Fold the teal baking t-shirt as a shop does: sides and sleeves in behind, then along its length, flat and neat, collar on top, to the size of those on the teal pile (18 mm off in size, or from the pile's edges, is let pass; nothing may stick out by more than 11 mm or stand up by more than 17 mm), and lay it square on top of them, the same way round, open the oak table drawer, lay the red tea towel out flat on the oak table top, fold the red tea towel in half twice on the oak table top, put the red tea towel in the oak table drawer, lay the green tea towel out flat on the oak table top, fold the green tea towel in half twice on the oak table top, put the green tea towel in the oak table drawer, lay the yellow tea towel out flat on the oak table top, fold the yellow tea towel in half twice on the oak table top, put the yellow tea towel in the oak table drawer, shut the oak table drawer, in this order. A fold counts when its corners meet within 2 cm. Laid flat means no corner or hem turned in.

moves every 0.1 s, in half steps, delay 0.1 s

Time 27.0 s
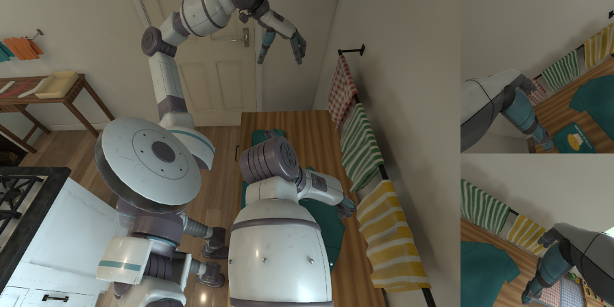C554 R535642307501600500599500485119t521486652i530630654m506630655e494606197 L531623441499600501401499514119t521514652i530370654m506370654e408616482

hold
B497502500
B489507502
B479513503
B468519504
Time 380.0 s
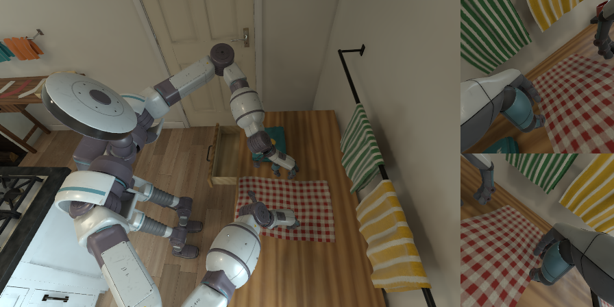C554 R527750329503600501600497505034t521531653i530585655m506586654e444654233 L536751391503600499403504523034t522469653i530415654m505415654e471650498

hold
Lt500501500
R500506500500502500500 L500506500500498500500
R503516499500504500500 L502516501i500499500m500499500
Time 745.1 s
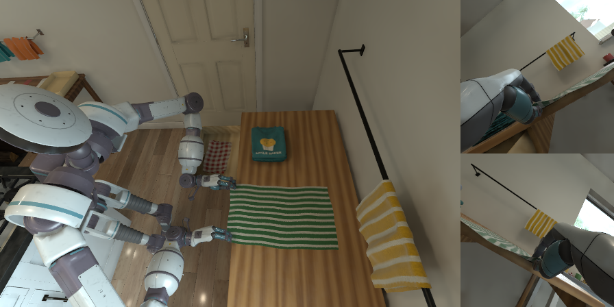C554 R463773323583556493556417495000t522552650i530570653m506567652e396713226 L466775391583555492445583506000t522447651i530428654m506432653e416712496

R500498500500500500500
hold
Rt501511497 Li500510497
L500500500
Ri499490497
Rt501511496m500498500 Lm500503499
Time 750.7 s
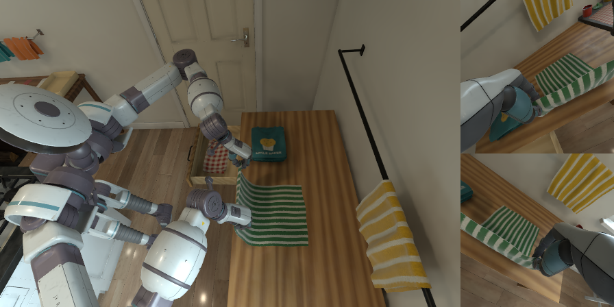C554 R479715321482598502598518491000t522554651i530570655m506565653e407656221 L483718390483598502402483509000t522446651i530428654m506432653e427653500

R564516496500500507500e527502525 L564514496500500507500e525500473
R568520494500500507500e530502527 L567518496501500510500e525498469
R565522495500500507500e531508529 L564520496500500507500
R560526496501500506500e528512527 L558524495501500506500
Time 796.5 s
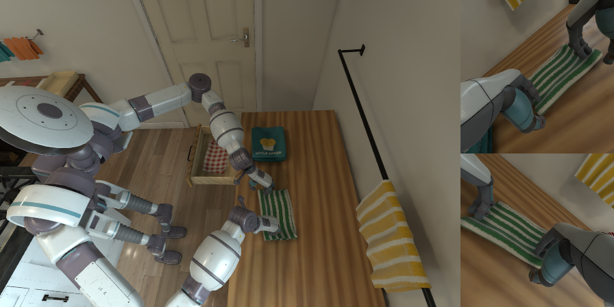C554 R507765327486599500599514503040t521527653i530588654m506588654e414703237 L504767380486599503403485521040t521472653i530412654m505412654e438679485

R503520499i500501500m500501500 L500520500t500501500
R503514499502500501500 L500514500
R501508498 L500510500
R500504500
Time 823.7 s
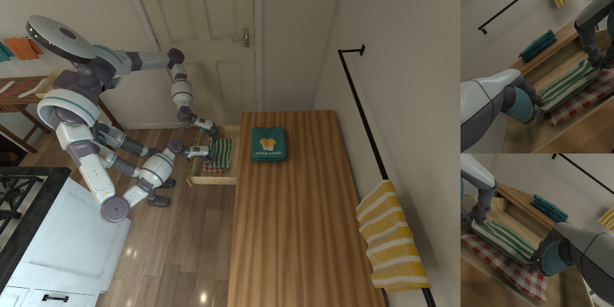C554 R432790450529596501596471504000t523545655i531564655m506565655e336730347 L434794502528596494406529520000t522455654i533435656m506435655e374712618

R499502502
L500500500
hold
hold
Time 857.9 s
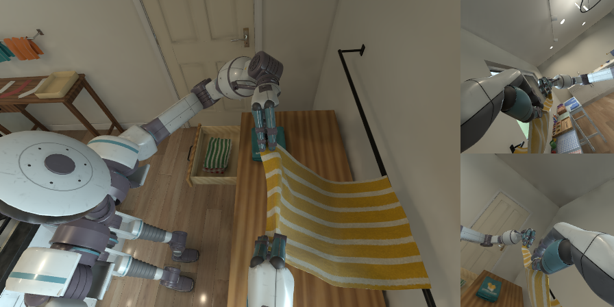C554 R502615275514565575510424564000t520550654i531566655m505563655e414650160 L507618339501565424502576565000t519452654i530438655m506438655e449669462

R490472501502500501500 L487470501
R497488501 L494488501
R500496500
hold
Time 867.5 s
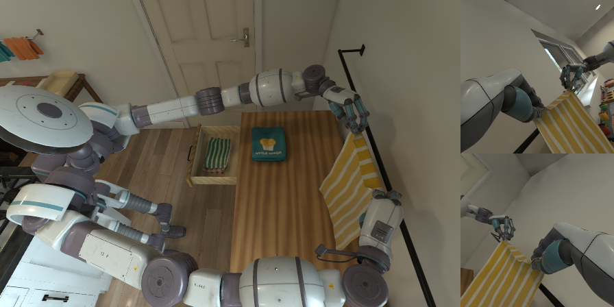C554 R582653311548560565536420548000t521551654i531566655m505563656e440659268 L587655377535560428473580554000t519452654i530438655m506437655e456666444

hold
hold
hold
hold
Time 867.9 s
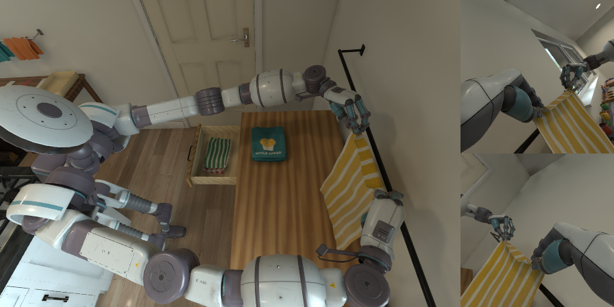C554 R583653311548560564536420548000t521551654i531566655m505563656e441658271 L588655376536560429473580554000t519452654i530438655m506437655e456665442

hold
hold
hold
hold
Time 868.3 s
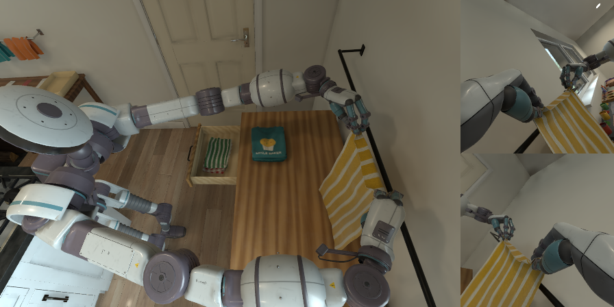C554 R583653311548560564536420548000t521551654i531566655m505563656e441658271 L588655376536560429473580554000t519452654i530438655m506437655e456665442

hold
hold
hold
hold
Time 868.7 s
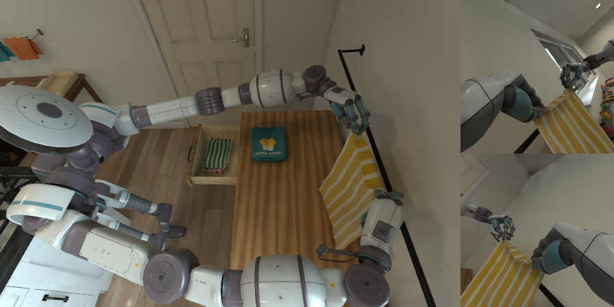C554 R583653311548560564536420548000t521551654i531566655m505563656e441658271 L588655376536560429473580554000t519452654i530438655m506437655e456665442

hold
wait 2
R496504500 L496502500
R488510500 L488506497500502500500
R483514501500498500500 L482510498500504500500
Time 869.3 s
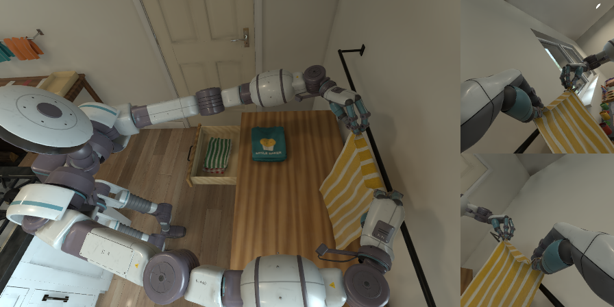C554 R582654311548560564536420548000t521551654i531566655m505563656e440660267 L587656376536560429473580554000t519452654i530438655m506437655e456667444

R480512501500496500500 L479508499500504500500
R477514502500494500500 L477510502500504500500
R473516504 L476514504500504500500
R472516503500496500500 L475514503500504500500
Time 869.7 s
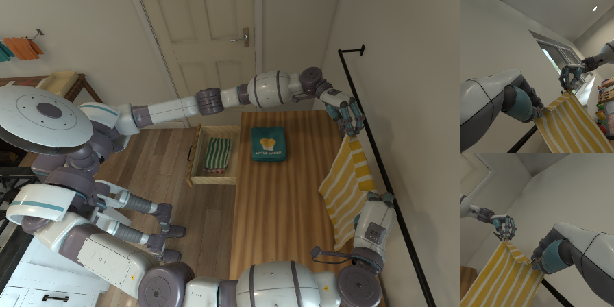C554 R578657312546560565535420549000t521551654i531566655m505563656e437664260 L582658376534561428475579555000t519452654i530438655m506438655e454672450

R470514502500494500500 L471512500500506500500
R468514501500494500500 L468514501
R468516501 L469514504499504502500
R469516504500496500500 L469518504499506502500
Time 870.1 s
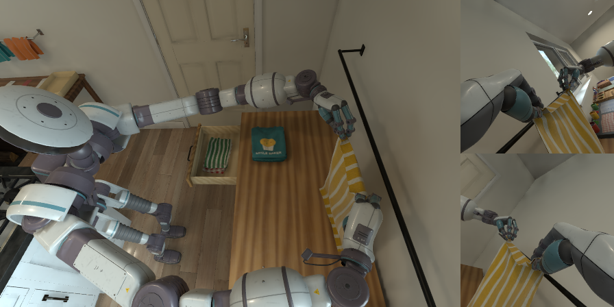C554 R572660312544560566534420550000t521551654i531566655m505563656e433666254 L577661376532561427476579556000t519452654i530438655m506438655e452676456

R470516502502494501500 L471516505498506499500
R473518502502494501500 L473518504500506500500
R476518501500494500500 L476520504500506500500
R477516502500494500500 L478516500500506500500
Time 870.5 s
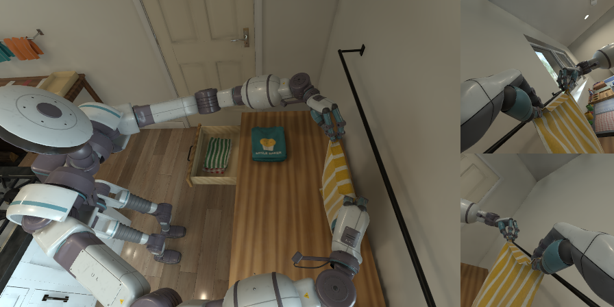C554 R566663313542560568532420551000t521551654i531566655m505563656e429670247 L570664377529561426478579556000t519452654i530438655m506438655e449681462

R480516501 L482516503
R487512501500496500500 L487510501499504502500
R493506500500494500500 L492508502500506500500
R497502501 L497504501500504500500
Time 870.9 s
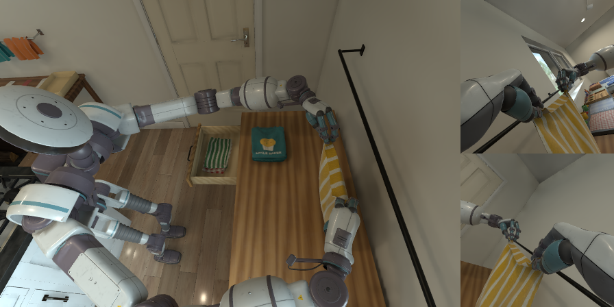C554 R562667313540560569530420552000t521551654i531566655m505563656e427672244 L566668378527561425479580557000t519452654i530438655m506438655e447684465

L500502500
hold
hold
hold
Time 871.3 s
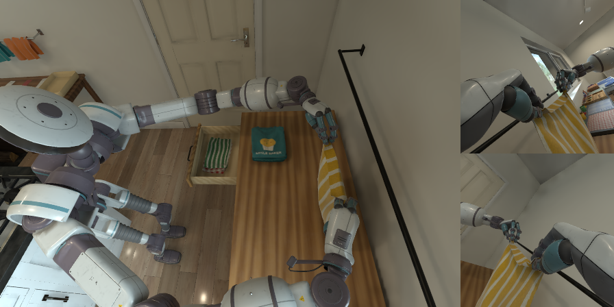C554 R561667313539560570530420553000t521551654i531566655m505563656e427673245 L566668378526561425480580557000t519452654i530438655m506438655e448684465

hold
R500502500
L499500502
hold
R499498502
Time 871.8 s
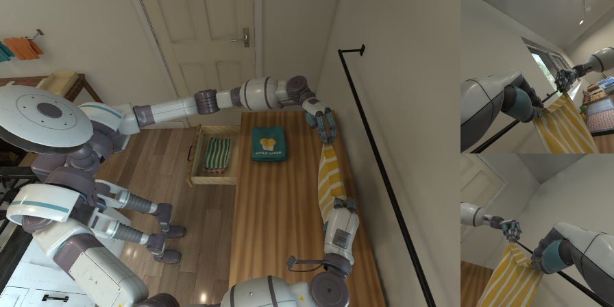C554 R561667313539560570530420553000t521551654i531566655m505563656e427673245 L566668378526561425480580557000t519452654i530438655m506438655e448684465

hold
R500500500
hold
hold
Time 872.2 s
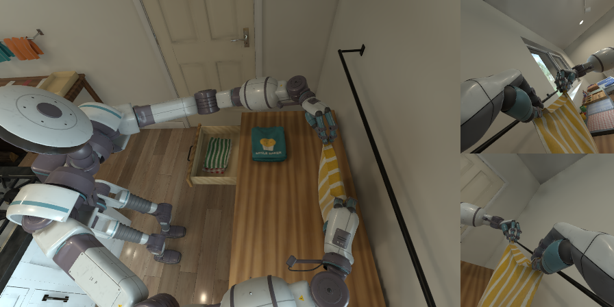C554 R561667314539560570530420553000t521551654i531566655m505563656e427673245 L566668378526561425480580557000t519452654i530438655m506438655e447684465

R500496500 L500496500
R503490499 L501490498
R503484499 L503484499
R504480500500502500500 L504480500
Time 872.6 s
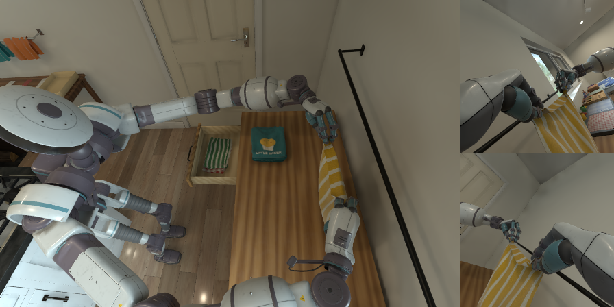C554 R562666314539560570530420552000t521551654i531566655m505563656e427672245 L566667378526561425480580557000t519452654i530438655m506438655e448684465

R507476500 L507476500500498500500
R510474499500502500500 L510472499
R513470499500502500500 L513470499500496500500
R517468496500504500500 L516468498
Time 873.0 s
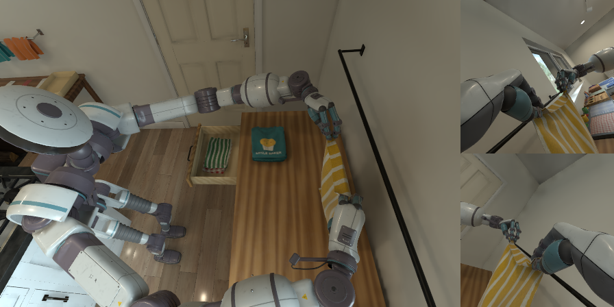C554 R563660313540560569530420552000t521551654i531566655m505563656e428669246 L568661378526560425480580557000t519452654i530438655m506438655e449680463

R520468499500504500500 L518468497500496500500
R523468498500506500500 L521468497500494500500
R527466498500506500500 L525466497500494500500
R528468497500506500500 L529468500501494498500
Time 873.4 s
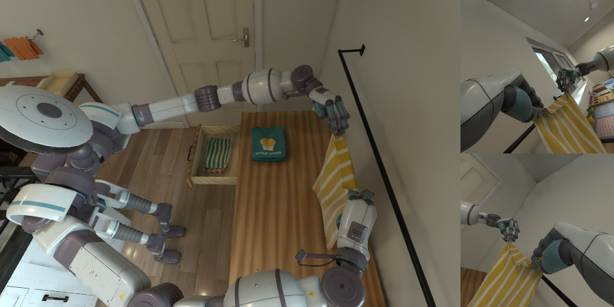C554 R568653313542560568532420551000t521551654i531566655m505563656e431665250 L572654377529560426477580556000t519452654i530438655m506438655e451675460

R532474499498508499500 L531474496501492498500
R533482497498508499500 L533484497500492500500
R533490497500506500500 L533488497500494500500
R533494497500506500500 L531494496500494500500
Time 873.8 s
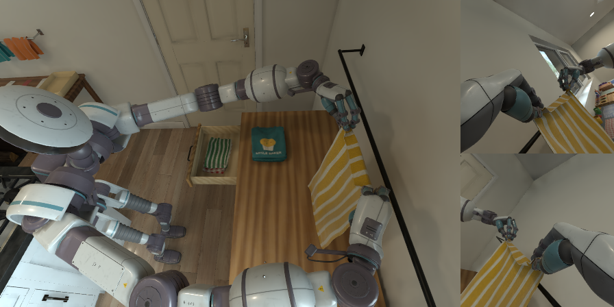C554 R576648312545560566534420549000t521551654i531566655m505563656e437659260 L580649377532560427475580555000t519452654i530438655m506438655e454667451

R532496499500506500500 L531496496500494500500
R527498498498506499500 L525498497500494500500
R523498498498506499500 L521498497501494498500
R516498498 L516498501
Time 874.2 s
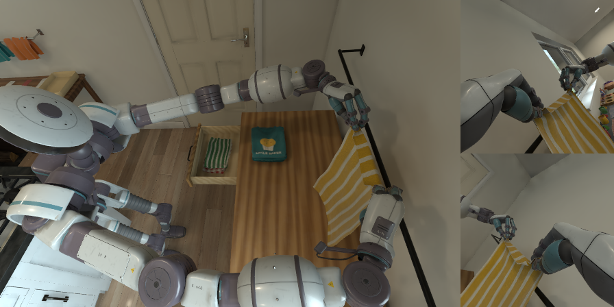C554 R581648312547560565536420548000t521551654i531566655m505563656e440657267 L585649376535560428473580554000t519452654i530438655m506438655e456663445

R510498499500502500500 L510496499
L506500499502498501500
R503500499
hold
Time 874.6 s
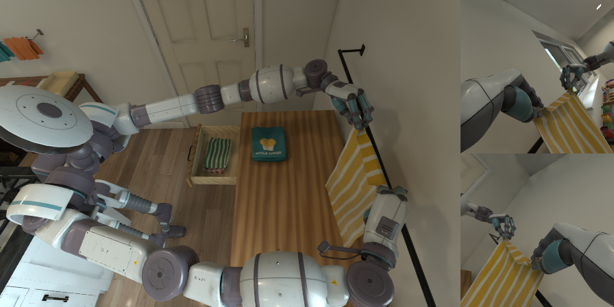C554 R583648312548560564537420548000t521551654i531566655m505563656e442655272 L587649375536561429472580554000t519452654i530438655m506438655e457661441

hold
hold
hold
hold
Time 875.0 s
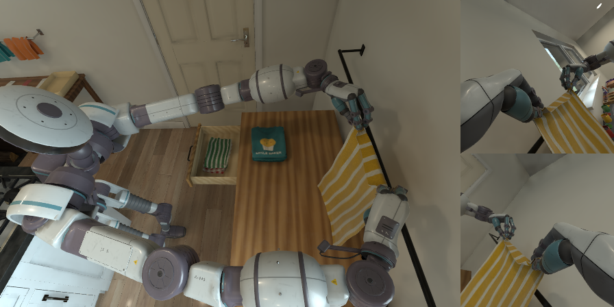C554 R583648312548560564536420548000t521551654i531566655m505563656e442655272 L587649376536561429472579554000t519452654i530438655m506438655e457661441

hold
hold
hold
hold
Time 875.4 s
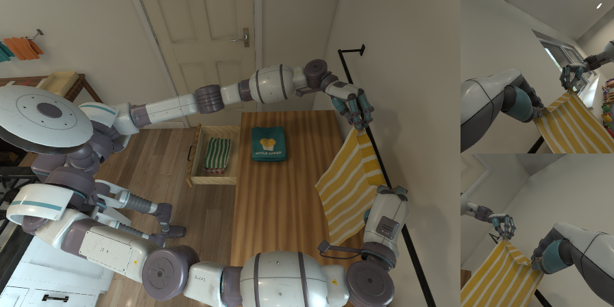C554 R583648312548560564537420548000t521551654i531566655m505563656e442655272 L587649376536561429472579554000t519452654i530438655m506438655e457661441

hold
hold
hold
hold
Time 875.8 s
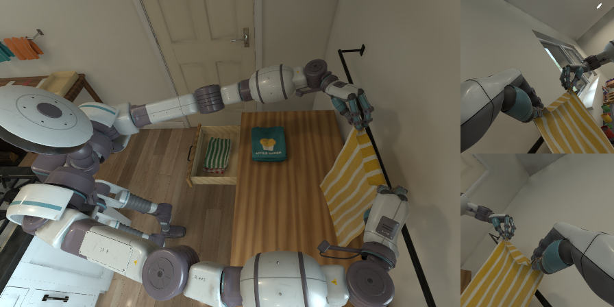C554 R583648312548560564537420548000t521551654i531566655m505563656e442655272 L587649376536561429472579554000t519452654i530438655m506438655e457661441

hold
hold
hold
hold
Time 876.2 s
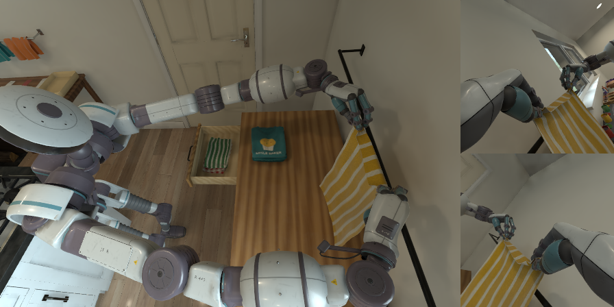C554 R583648312548560564537420548000t521551654i531566655m505563656e442655272 L587649376536561429472579554000t519452654i530438655m506438655e457661441

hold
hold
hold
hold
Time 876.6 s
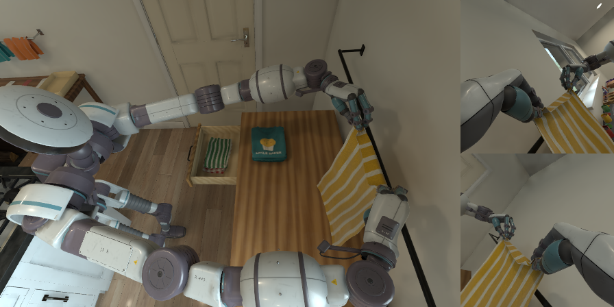C554 R583648312548560564537420548000t521551654i531566655m505563656e442655272 L587649376536561429472579554000t519452654i530438655m506438655e457661441

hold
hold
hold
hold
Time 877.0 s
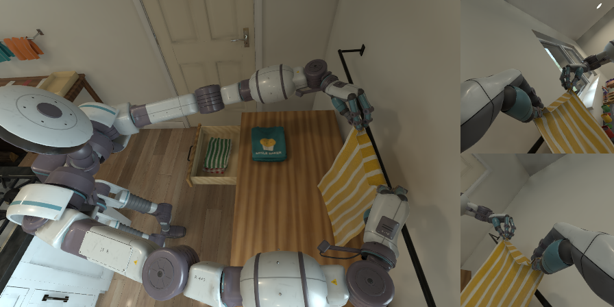C554 R583648312548560564537420548000t521551654i531566655m505563656e442655272 L587649376536561429472579554000t519452654i530438655m506438655e457661441

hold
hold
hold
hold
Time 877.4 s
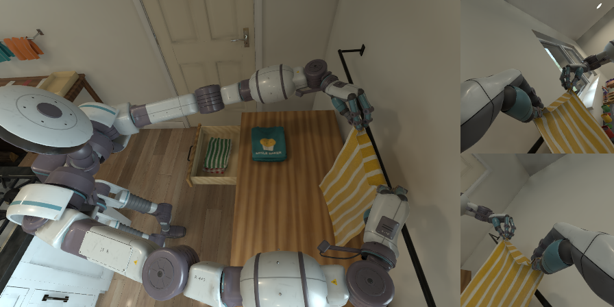C554 R583648312548560564537420548000t521551654i531566655m505563656e442655272 L587649376536561429472579554000t519452654i530438655m506438655e457661441

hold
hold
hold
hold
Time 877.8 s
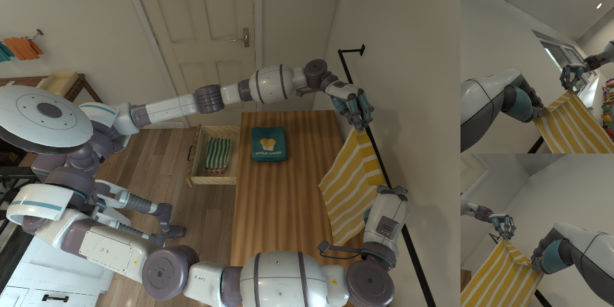C554 R583648312548560564537420548000t521551654i531566655m505563656e442655272 L587649376536561429472579554000t519452654i530438655m506438655e457661441

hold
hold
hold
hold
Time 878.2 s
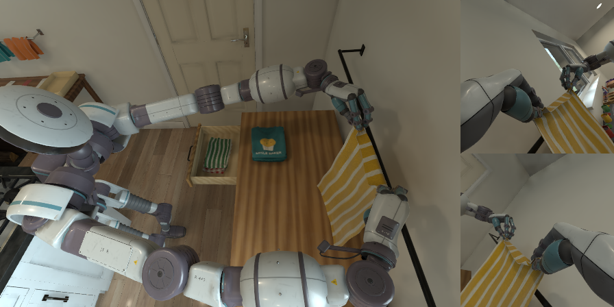C554 R583648312548560564537420548000t521551654i531566655m505563656e442655272 L587649376536561429472579554000t519452654i530438655m506438655e457661441

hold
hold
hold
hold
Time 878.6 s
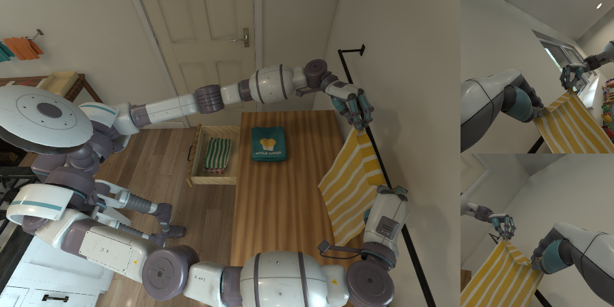C554 R583648312548560564537420548000t521551654i531566655m505563656e442655272 L587649376536561429472579554000t519452654i530438655m506438655e457661441

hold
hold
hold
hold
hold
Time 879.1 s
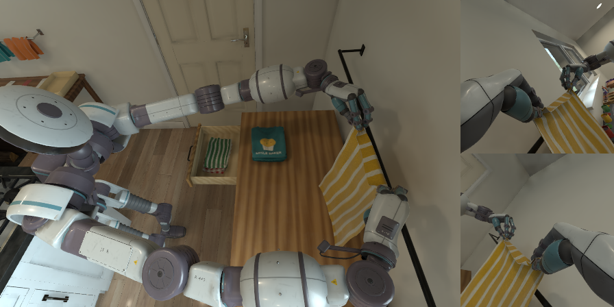C554 R583648312548560564537420548000t521551654i531566655m505563656e442655272 L587649376536561429472579554000t519452654i530438655m506438655e457661441

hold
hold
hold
L502500501
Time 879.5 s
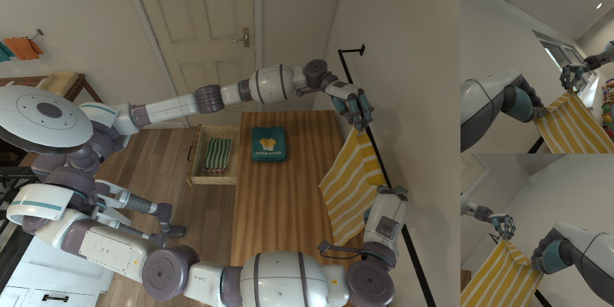C554 R583648312548560564537420548000t521551654i531566655m505563656e442655272 L587649376536561429472579554000t519452654i530438655m506438655e457661441

L502502501
R503502499500502500500 L503504499
R503506499 L503506499
R504510498 L503508499500498500500
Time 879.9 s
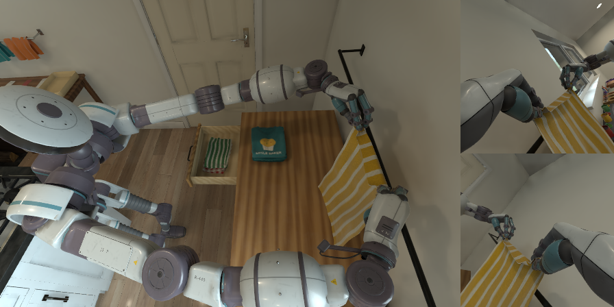C554 R583648312548560564537420548000t521551654i531566655m505563656e442655272 L588650376536561429473580554000t519452654i530438655m506438655e457661440

R506510499 L504510500
R503510502 L504512500
R504510500500502500500 L504510500
R504510498 L503510499500498500500
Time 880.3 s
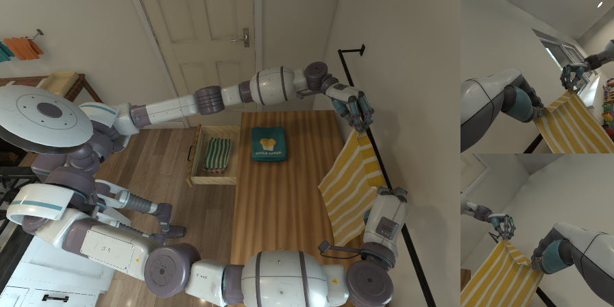C554 R584651312549560563537420547000t521551654i531566655m505563656e442656274 L589652376536561429472580554000t519452654i530438655m506438655e457662440

R502506497500502500500 L501508498
R501504498 L502506501
R500504500 L502502501
hold
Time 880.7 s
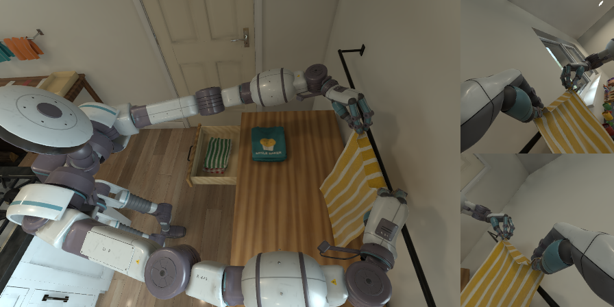C554 R585652312549560563537420547000t521551654i531566655m505563656e442657273 L589653375537560429472580553000t519452654i530438655m506438655e457663440

hold
hold
hold
hold
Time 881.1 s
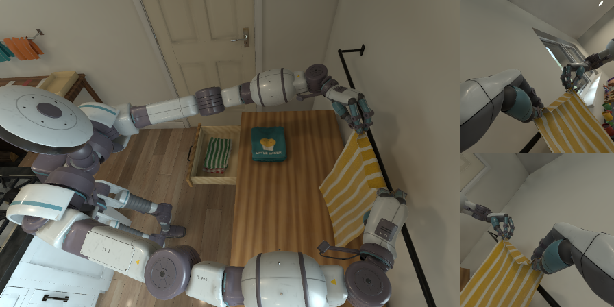C554 R585652312549560563537420547000t521551654i531566655m505563656e442657273 L589653375537561429472580553000t519452654i530438655m506438655e457663440

hold
hold
hold
hold
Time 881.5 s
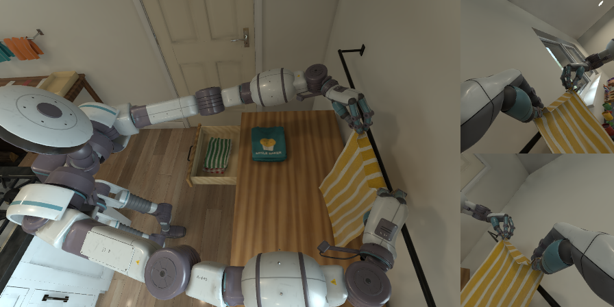C554 R585652312549560563537420547000t521551654i531566655m505563656e442657273 L589653375537561429472580553000t519452654i530438655m506438655e457663440

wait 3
R498502499 L497502501
R496504500 L496504502
R493504500 L493506503
R490504501500498500500 L489502502500502500500
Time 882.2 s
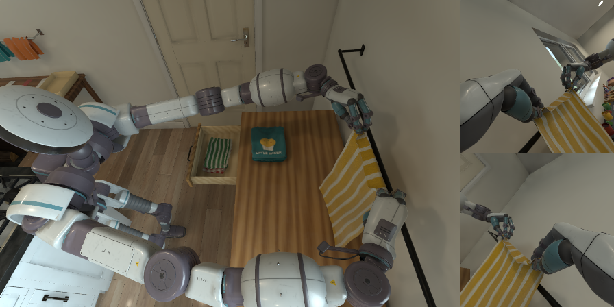C554 R584652312549560563537420547000t521551654i531566655m505563656e442658271 L589654376537561430472580554000t519452654i530438655m506438655e457664441

R486502500500496500500 L486502503500504500500
R483502501500496500500 L484502502
R481502500 L480504501500502500500
R478502500500498500500 L479504503500504500500
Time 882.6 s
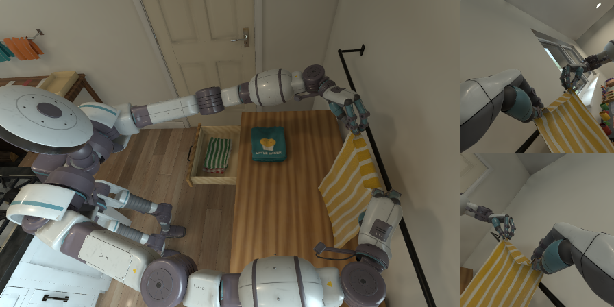C554 R581653312548560564537420548000t521551654i531566655m505563656e439661264 L585655376536561429473579554000t519452654i530438655m506438655e455668448

R477502502500496500500 L479500503
R478502500500496500500 L479502503500504500500
R478504500500496500500 L479504503
R478502500 L480502501500504500500
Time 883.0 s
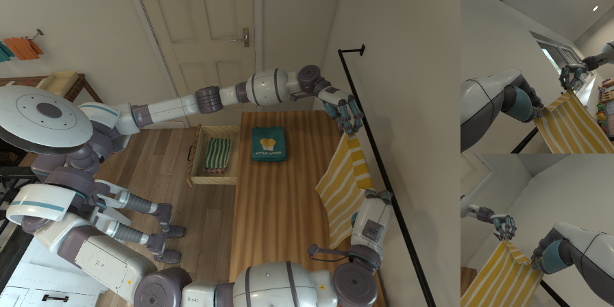C554 R576654312547560565535420549000t521551654i531566655m505563656e435663257 L581655376534561428474579555000t519452654i530438655m506438655e453671453

R480502501500496500500 L479502503
R480500501 L479502503500504500500
R480502501502496501500 L481502504
R481502500 L483502504497504501500
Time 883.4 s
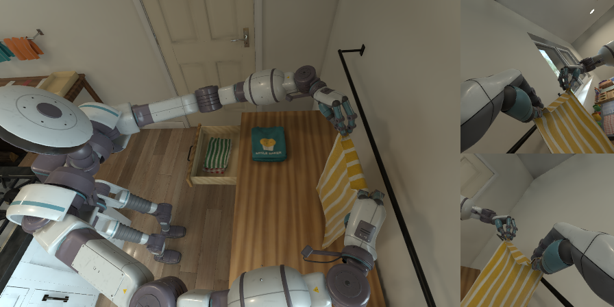C554 R572654313545560566534420550000t521551654i531566655m505563656e432664252 L576656377533561428475579556000t519452654i530438655m506438655e452674458

R486502500500496500500 L486502500
R490502501e494496491 L488502500500502500500
R493502500
L498500503500502500500
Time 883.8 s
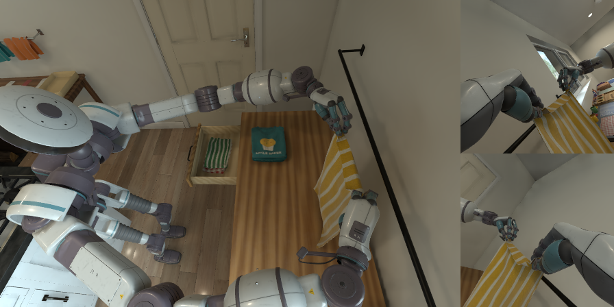C554 R569655313544560567533420550000t521551654i531566655m505563656e431664250 L573656377531560427476580555000t519452654i530438655m506438655e451675460

hold
L500500500
hold
hold
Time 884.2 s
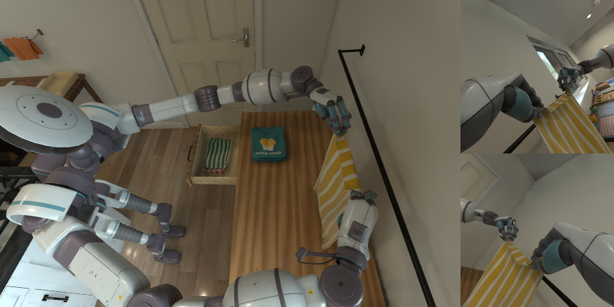C554 R569655313544560567533420550000t521551654i531566655m505563656e431664250 L573656377531560426477580556000t519452654i530438655m506438655e451675460

hold
hold
hold
hold
